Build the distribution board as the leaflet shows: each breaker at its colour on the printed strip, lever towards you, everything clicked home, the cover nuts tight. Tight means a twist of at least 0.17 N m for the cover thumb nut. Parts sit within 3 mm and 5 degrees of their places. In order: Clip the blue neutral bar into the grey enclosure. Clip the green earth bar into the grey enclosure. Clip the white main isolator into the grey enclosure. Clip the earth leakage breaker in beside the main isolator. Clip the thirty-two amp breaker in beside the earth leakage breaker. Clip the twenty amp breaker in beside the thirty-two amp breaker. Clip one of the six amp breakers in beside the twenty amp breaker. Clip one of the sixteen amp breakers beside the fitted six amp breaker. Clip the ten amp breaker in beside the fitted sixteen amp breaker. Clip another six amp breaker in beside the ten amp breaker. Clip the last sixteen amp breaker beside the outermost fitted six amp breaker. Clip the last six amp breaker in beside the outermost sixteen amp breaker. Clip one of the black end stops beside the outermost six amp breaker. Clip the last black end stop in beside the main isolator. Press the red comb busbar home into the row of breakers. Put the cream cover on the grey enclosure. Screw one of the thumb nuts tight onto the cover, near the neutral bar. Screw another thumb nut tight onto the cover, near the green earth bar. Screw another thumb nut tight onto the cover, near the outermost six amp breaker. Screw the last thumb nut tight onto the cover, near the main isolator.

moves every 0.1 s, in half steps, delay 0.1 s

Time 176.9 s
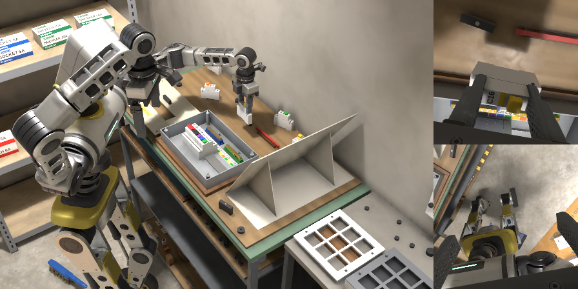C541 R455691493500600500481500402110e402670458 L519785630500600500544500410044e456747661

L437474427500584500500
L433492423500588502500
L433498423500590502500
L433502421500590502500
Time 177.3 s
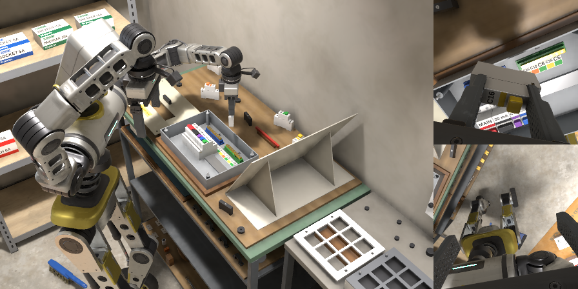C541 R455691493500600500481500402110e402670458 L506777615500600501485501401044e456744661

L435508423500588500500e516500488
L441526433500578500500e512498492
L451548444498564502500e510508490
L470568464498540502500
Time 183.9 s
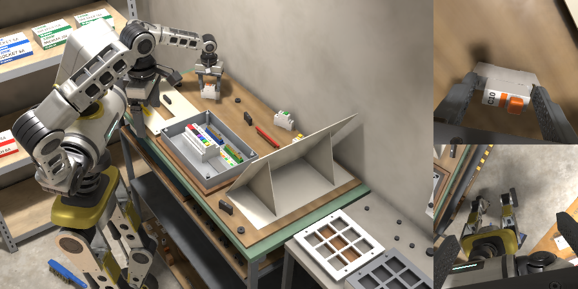C541 R455691493500600500481500402110e402670458 L487807692500600501403500526062e420729675

hold
L500500500500500500460
L500500500500500500460
L500500498500500500490
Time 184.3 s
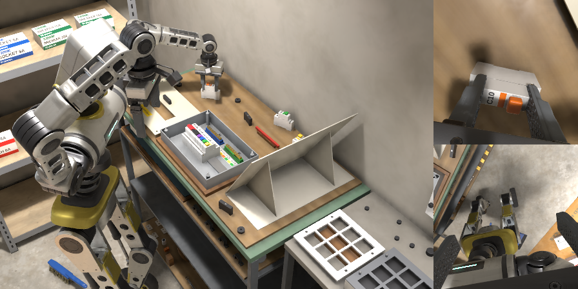C541 R455691493500600500481500402110e402670458 L487806692500600501403500526044e420729675

L500500500500500500490
L500500500500500500490
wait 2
L500472500
L500440498
L500414494500498500500
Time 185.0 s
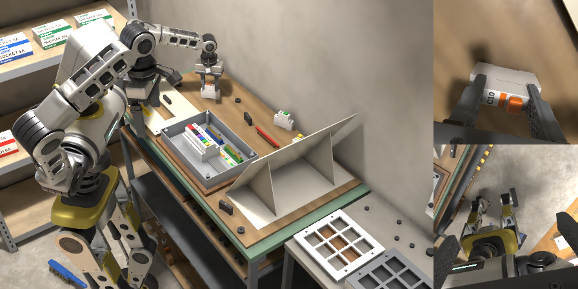C541 R455691494500600500481500402110e402670458 L487804692500600501403500526044e420729675

L500402482500496500500
L502406456500490500500
L503420428498482500500e490500500
L505450402498476500500e498504500
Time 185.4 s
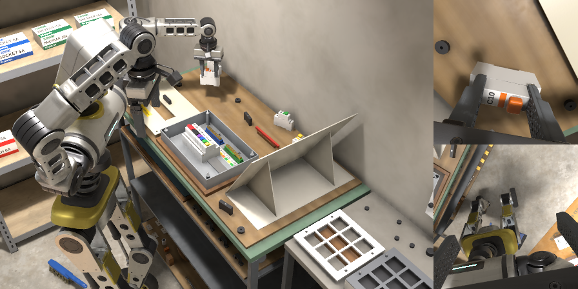C541 R455691494500600500481500402110e402670458 L487785687500600501402500522044e416726675

L505476384500472500500e508504500
L505492374500472500500e520508500
L505498372498470500500e532516500
L505502372498470500500
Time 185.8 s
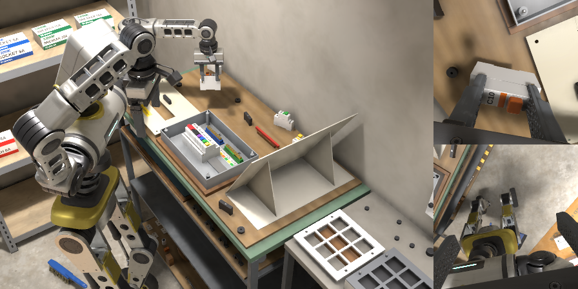C541 R455691493500600500481500402110e402670458 L488777663500600501400500502044e417727675

L507502372498470500500
L505502372498470500500
L505502372498470500500
L505500374498470500500
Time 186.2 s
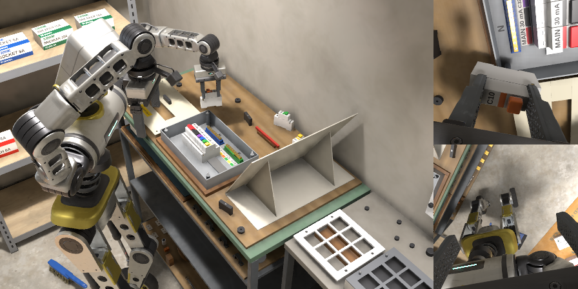C541 R455691493500600500481500402110e402670458 L489777635500600501402500480044e429733674

L505500374498470502500
L505500374500468500500e609540441
L505504378500470500500e601524435
L505522396498474500500e576514445
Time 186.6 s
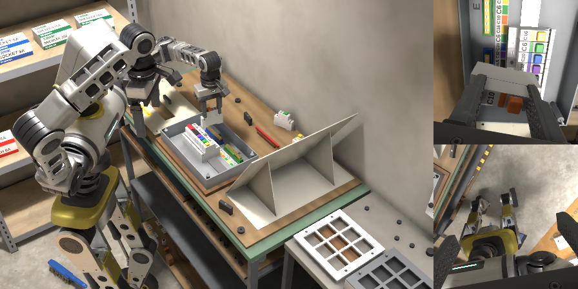C541 R455691494500600500481500402110e402670458 L490778607500600501409500458044e451743664

L503546422498480500500e552518454
L502568458
L500582486500496500500
L500578500
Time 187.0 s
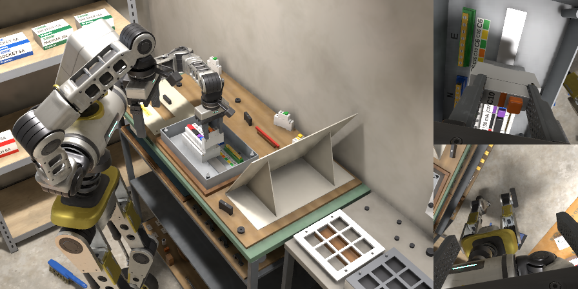C541 R455691493500600500481500402110e402670458 L491787590500600501416500446044e463748655

L500564502
L500538502
hold
hold
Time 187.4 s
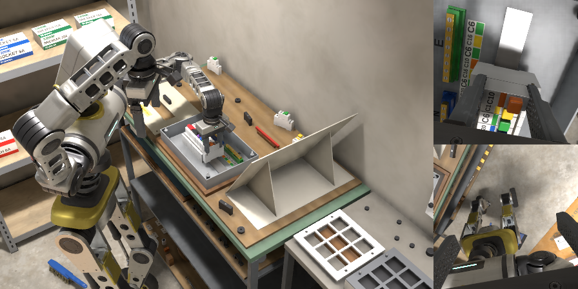C541 R455691493500600500481500402110e402670458 L491800590500600501416500445044e462753655

hold
L496508506498500500500
L494516510
L494520506
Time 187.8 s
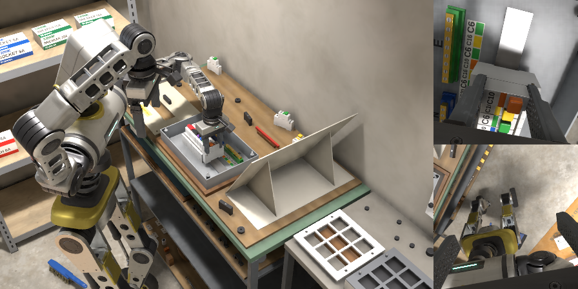C541 R455691493500600500481500402110e402670458 L490801590500600500416500445044e461753656

L498522502
L500524500
L500526500
L500528500
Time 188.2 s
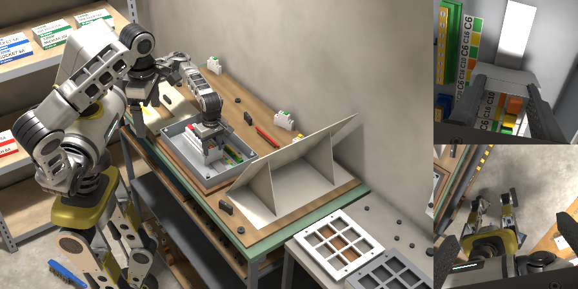C541 R455691493500600500481500402110e402670458 L490805591500600500416500445044e459753657

hold
hold
hold
L500512500
L500498500
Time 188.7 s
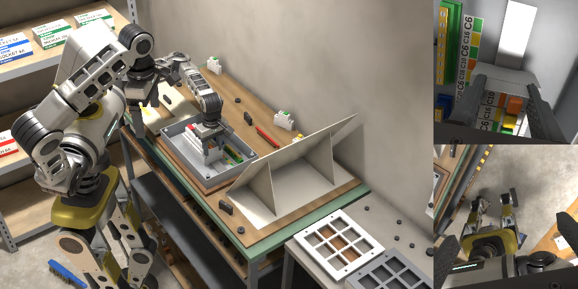C541 R455691493500600500481500402110e402670458 L490805591500600500416500445044e460754657

L500496500
hold
hold
hold
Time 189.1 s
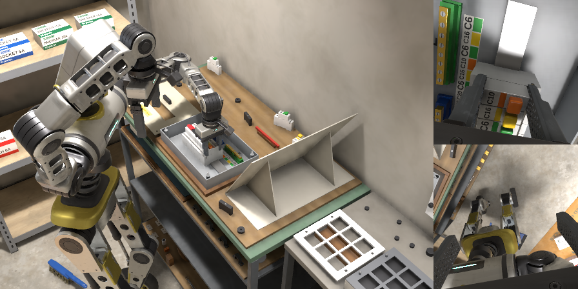C541 R455691493500600500481500402110e402670458 L490805591500600500416500445044e459754657

L500496500498500500511
hold
hold
hold
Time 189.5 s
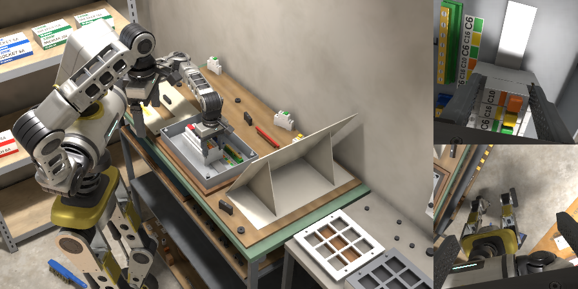C541 R455691493500600500481500402110e402670458 L490804591500600499416499445055e459753657

L500496500
L500472502
L500446508502498498500
L500434536504488496500
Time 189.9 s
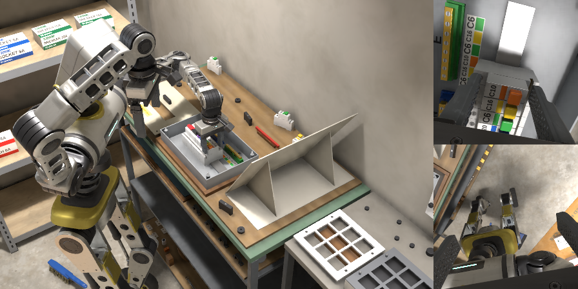C541 R455691493500600500481500402110e402670458 L490800592500600499416500445055e459752657

L501438568504478496509
L503462600504470494500
L503486620504462492500
L501498628506460490500
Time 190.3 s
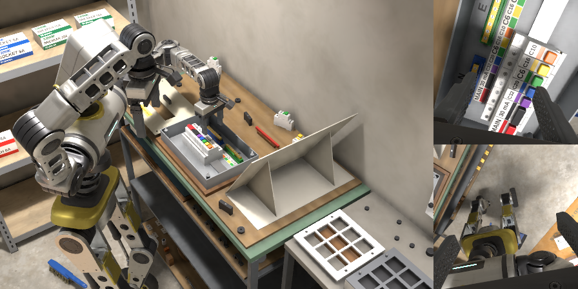C541 R455691493500600500481500402110e402670458 L490789609504600503428505431064e451745665

L503500630506460490500
L503500630504460488500
L503500630504460488500
L501500628504460488500e424462509
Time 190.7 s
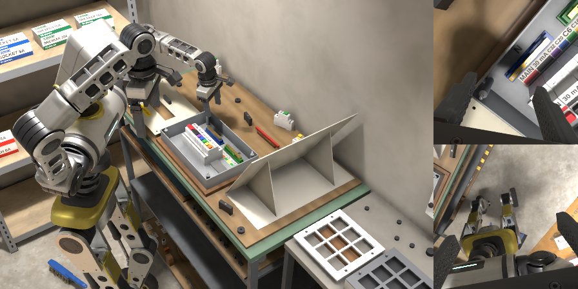C541 R455691493500600500481500402110e402670458 L491789637511599508453512412064e428733674

L503500628502460486500
L503500628502460486500
L503500630502460486500
L503498628502460486500
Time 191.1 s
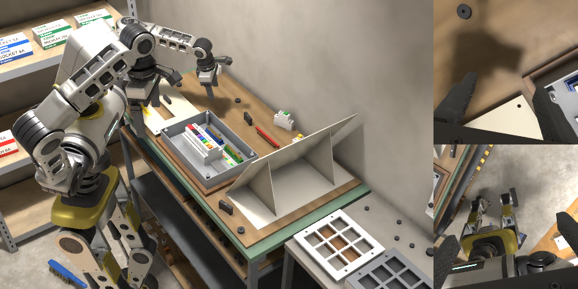C541 R455691493500600500481500402110e402670458 L491789666517598514483516403064e414726675

L503498628500460486500
L503498628500462484500e486506500
L503500628500462482500
L503500628498462482500
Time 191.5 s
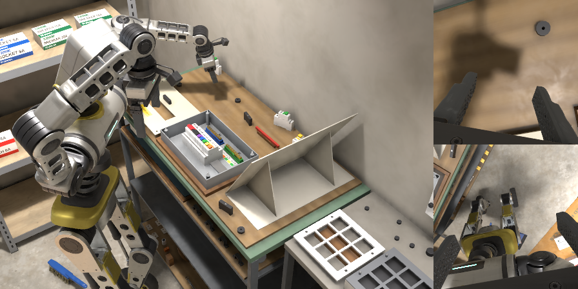C541 R455691493500600500481500402110e402670458 L492789694523595519515516402064e409724674

L503500628498462484500
L505500626498462482500
L505500624496462482500
L505504616496466482500
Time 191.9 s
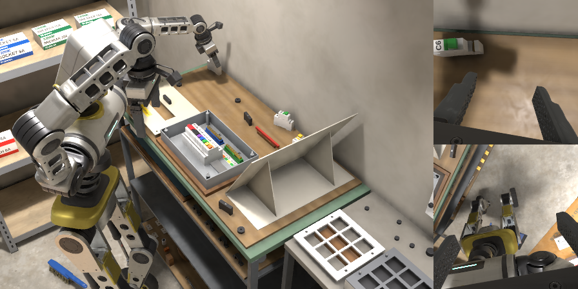C541 R455691493500600500481500402110e402670458 L492789722529592525544510411064e412727675

L505512604496470484500
L505522584498476486500
L507536560498482490500
L504532534500490494500
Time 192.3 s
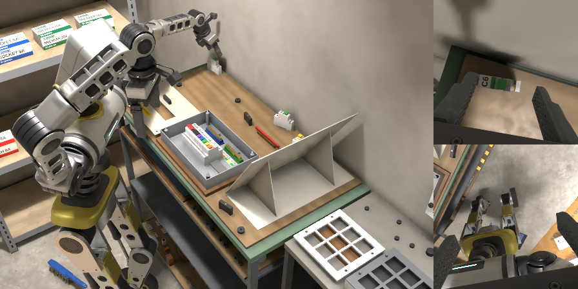C541 R455691493500600500481500402110e402670458 L493792744534590529563501422064e425734674

L506516510
L502504500500500500500
hold
hold
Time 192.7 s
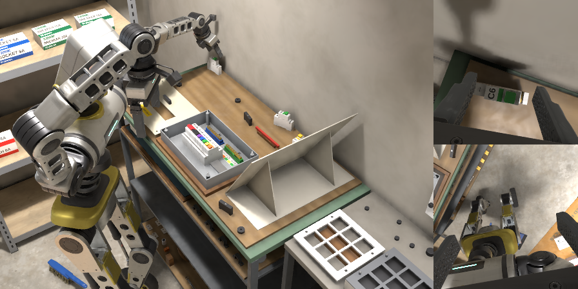C541 R455691493500600500481500402110e402670458 L493795747535589530565500424064e431737673

hold
hold
L502522498
L502542500
L500546500
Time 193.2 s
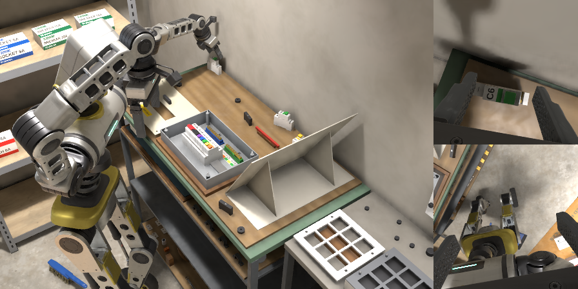C541 R455691493500600500481500402110e402670458 L493798746535589529565500424064e432737673

L500540500
L498522500
L500508500
hold
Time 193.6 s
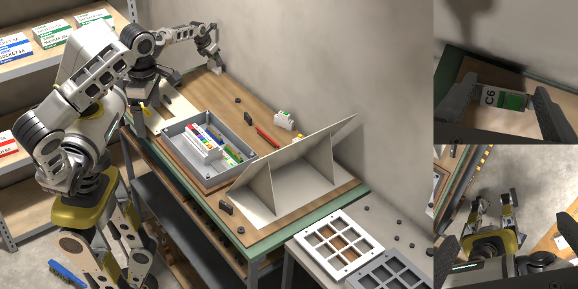C541 R455691493500600500481500402110e402670458 L493805746535589529565500424064e435740672

L500500500500500500490
hold
hold
hold
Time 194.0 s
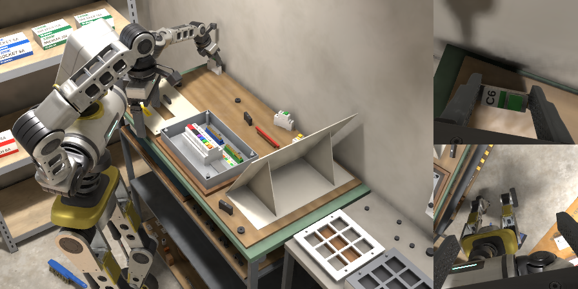C541 R455691493500600500481500402110e402670458 L493805747535589529565500424054e435740672

L500500500500500500460
L500500500500500500460
L500500500500500500490
L500500500500500500490
L500500500500500500490
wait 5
L500472500
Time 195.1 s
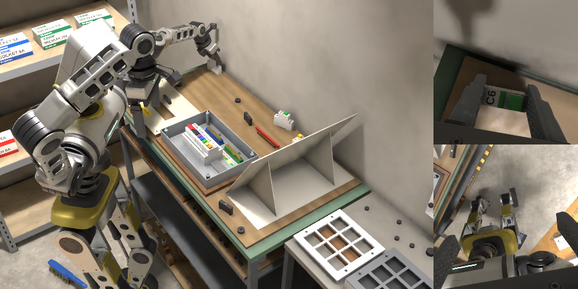C541 R455691493500600500481500402110e402670458 L493805747535589529565500424044e435740672

L500440498
L500414492500502500500
L502402480500506502500
L502408456498512504500
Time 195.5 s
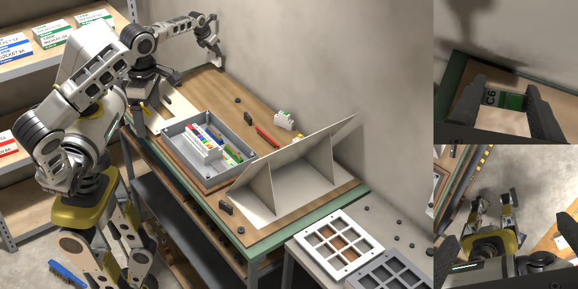C541 R455691493500600500481500402110e402670458 L493791745535589529564500423044e430736673

L499422428498520506500
L499450398498530510500e430480505
L501476378498536512500
L503496370496540510500
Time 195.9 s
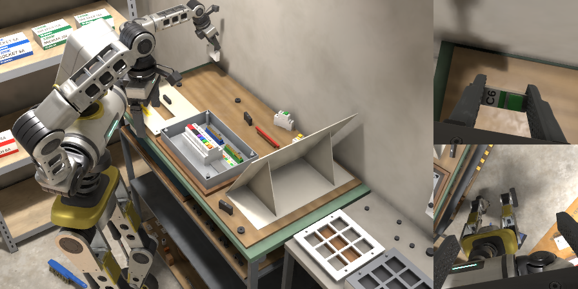C541 R455691493500600500481500402110e402670458 L493777727534591523549503413044e417730675

L501504368494540510500
L501506366494540508500
L503504366494540508500
L501504366494542506500
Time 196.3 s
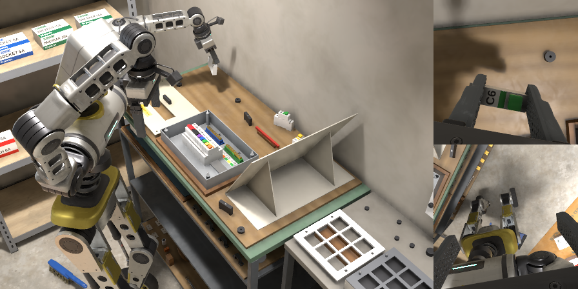C541 R455691493500600500481500402110e402670458 L494776699533594511522504403044e407727675

L501504366494542506500e494506500
L501504366494542504500
L503504366494542502500
L503502366494540502500
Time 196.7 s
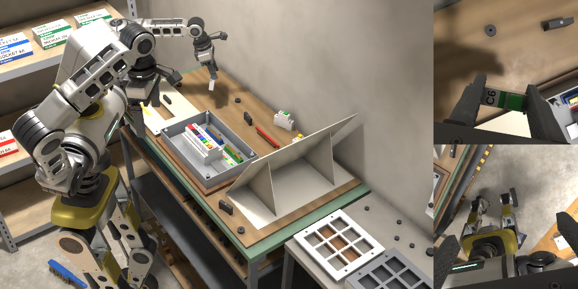C541 R455691493500600500481500402110e402670458 L494777671531595499491502400044e404727674

L503502364494540500500
L501502366494542498500
L501502368492542498500
L501500370492540498500
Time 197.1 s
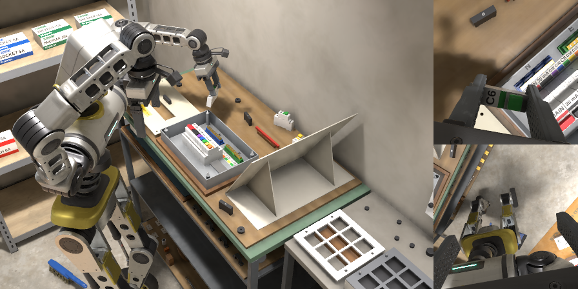C541 R455691493500600500481500402110e402670458 L494777642529595486461499408044e409728675

L501500370494540496500
L501500370494540494500
L501498370494538492500
L501498370494538490500
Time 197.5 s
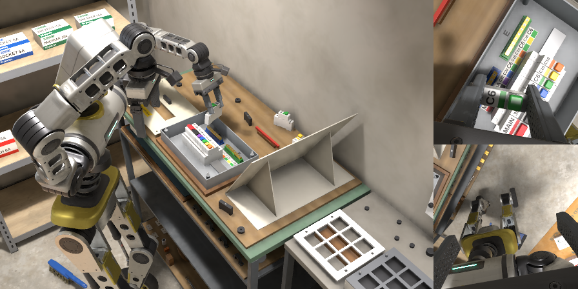C541 R455691493500600500481500402110e402670458 L494777613526593474436497424044e423732675

L501502374494536490500
L501520394494532490500
L501544420496524492500e556522477
L500568456496514496500e526514488
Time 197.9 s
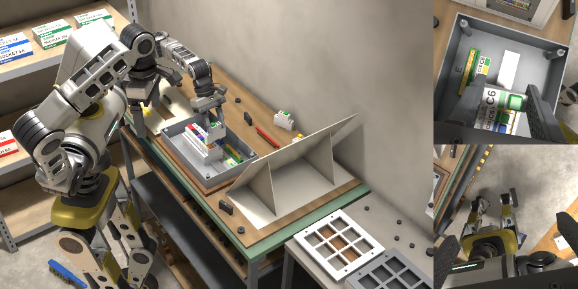C541 R455691493500600500481500402110e402670458 L494780588525590464418500443044e442739670

L500580486498504498500
L500578502
L500566504
L500538502
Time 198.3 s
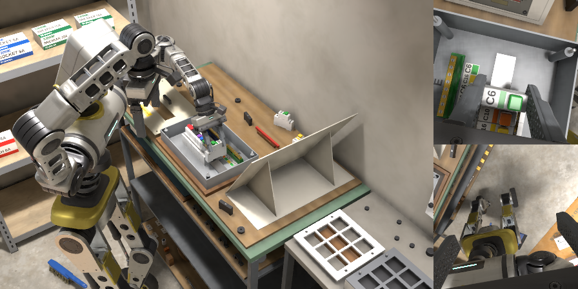C541 R455691494500600500481500402110e402670458 L494796584525589462416500446044e445742668

hold
hold
hold
L496508506
L492516510
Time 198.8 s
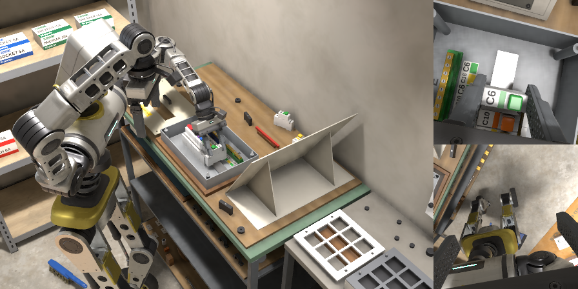C541 R455691493500600500481500402110e402670458 L494799584525589462416500445044e445743668

L494520508
L498522502
L502524498
L502524496
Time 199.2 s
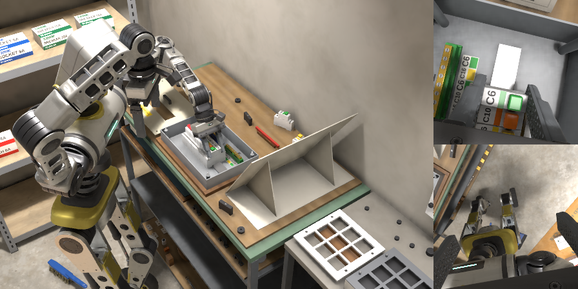C541 R455691493500600500481500402110e402670458 L494803586525589462416500445044e444744668

L502526496
hold
hold
hold
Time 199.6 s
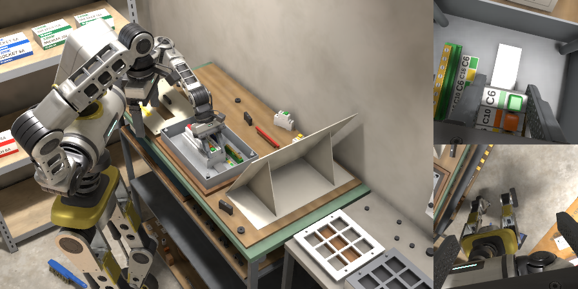C541 R455691494500600500481500402110e402670458 L494804586525589462416501445044e444744668

L500510498
L500498500
L500496500
hold
hold
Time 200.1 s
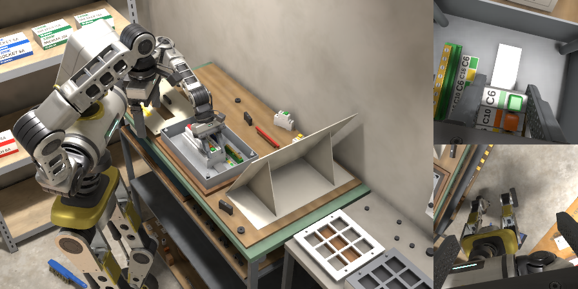C541 R455691493500600500481500402110e402670458 L494804586525589462416500445044e444744668

hold
L500496500500500500511
hold
hold
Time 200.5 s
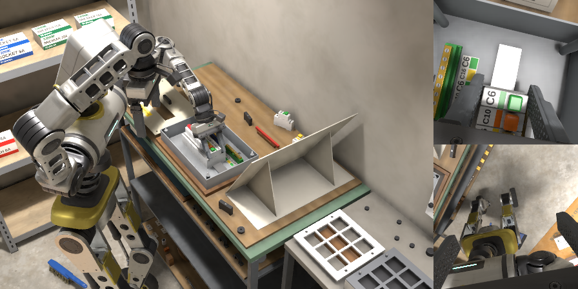C541 R455691493500600500481500402110e402670458 L494803586526589462416501445055e444744668

hold
L500496500
L502472502
L508444502
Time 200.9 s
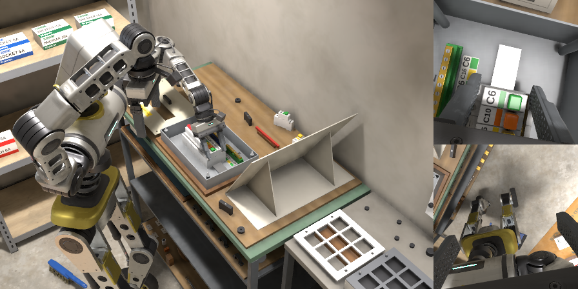C541 R455691493500600500481500402110e402670458 L494802586525589462416500445055e444744668

L528428508502498502500
L552424514502498502509
L582442519502498504500
L606464525504496504500
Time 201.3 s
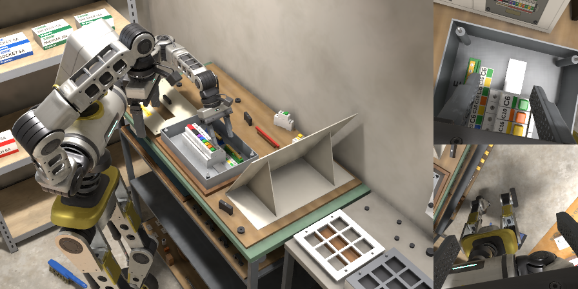C541 R455691493500600500481500402110e402670458 L502786588525590463417500445064e446741668

L620484529506494504500
L624496531506494504500e566504453
L624502531506494504500
L624502533508494502500
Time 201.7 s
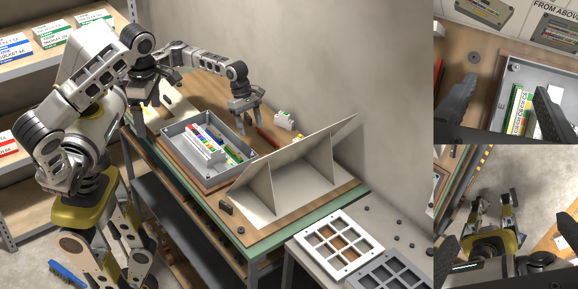C541 R455691493500600500481500402110e402670458 L528783594522592467419499441064e459743659

L618504531508494502500
L614504529506492502500
L598512525506494502500
L580524521506496500500
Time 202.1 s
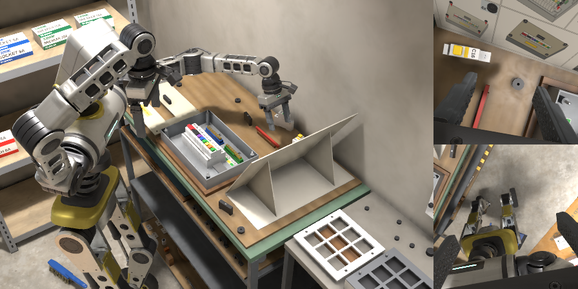C541 R455691493500600500481500402110e402670458 L553784600521594472422498438064e474743644

L570530519504496500500
L554540516504496500500
L536554510
L520548508504498498500
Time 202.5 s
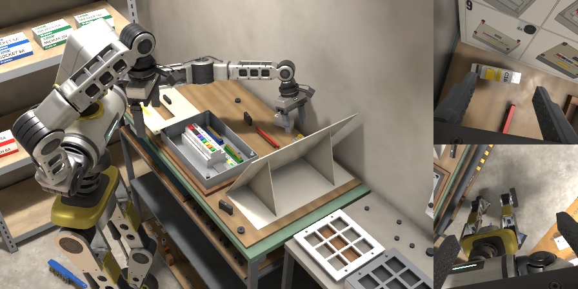C541 R455691493500600500481500402110e402670458 L566791603520594474423499436064e483742627

L508524506
hold
hold
L500504500
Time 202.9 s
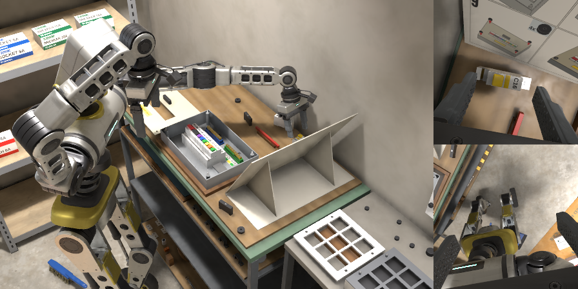C541 R455691493500600500481500402110e402670458 L568796604521595475423500436064e484744622

L502522500
L502540500
L500546500
L500540500
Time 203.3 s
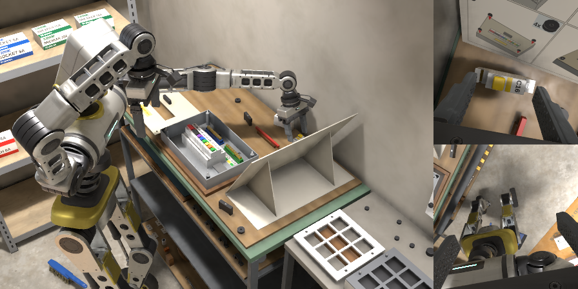C541 R455691493500600500481500402110e402670458 L568801604521595475423500436064e484746621

L500522500
L500506500
hold
L500500500500498500490
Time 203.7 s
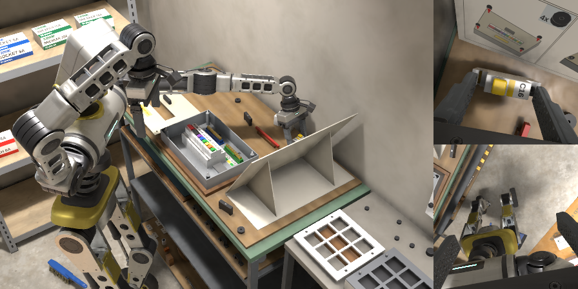C541 R455691493500600500481500402110e402670458 L568806604521595475423500436064e484748619

hold
hold
hold
L500500500500500500460
L500500500500500500460
